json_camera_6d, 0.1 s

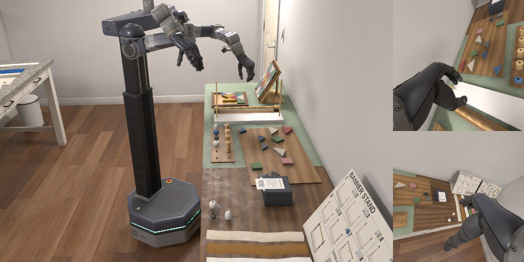R -28 -274 1568, 7 90 44, 80 21 -56, 96, tips 15 -12 123, 21 106 124, 4 106 125, -13 107 122, -28 104 102. L 283 -306 2184, 4 89 45, -67 -31 67, 37, tips 15 -21 124, 24 -73 125, 6 -73 125, -10 -40 66, -22 -39 60. Base. Camera 1009, -4 -89 -46
{"right": {"position": [-0.028, -0.274, 1.568], "rotation": [0.593, -0.392, 0.704, 0.802, 0.213, -0.558], "gripper": 0.096, "thumb": [0.015, -0.012, 0.123], "index": [0.021, 0.106, 0.124], "middle": [0.004, 0.106, 0.125], "ring": [-0.013, 0.107, 0.122], "little": [-0.028, 0.104, 0.102]}, "left": {"position": [0.283, -0.306, 2.184], "rotation": [-0.738, 0.332, -0.587, -0.673, -0.310, 0.671], "gripper": 0.037, "thumb": [0.015, -0.021, 0.124], "index": [0.024, -0.073, 0.125], "middle": [0.006, -0.073, 0.125], "ring": [-0.010, -0.040, 0.066], "little": [-0.022, -0.039, 0.060]}, "base": [0.000, 0.000, 0.000]}

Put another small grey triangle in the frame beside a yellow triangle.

{"right": {"position": [-0.028, -0.273, 1.568], "rotation": [0.593, -0.391, 0.704, 0.802, 0.213, -0.558], "gripper": 0.096, "thumb": [0.015, -0.012, 0.123], "index": [0.021, 0.106, 0.124], "middle": [0.004, 0.106, 0.125], "ring": [-0.013, 0.107, 0.122], "little": [-0.028, 0.104, 0.102]}, "left": {"position": [0.283, -0.305, 2.184], "rotation": [-0.738, 0.332, -0.587, -0.673, -0.310, 0.671], "gripper": 0.037, "thumb": [0.015, -0.021, 0.124], "index": [0.024, -0.072, 0.125], "middle": [0.006, -0.073, 0.125], "ring": [-0.010, -0.041, 0.066], "little": [-0.021, -0.039, 0.059]}, "base": [0.032, -0.053, 0.000]}
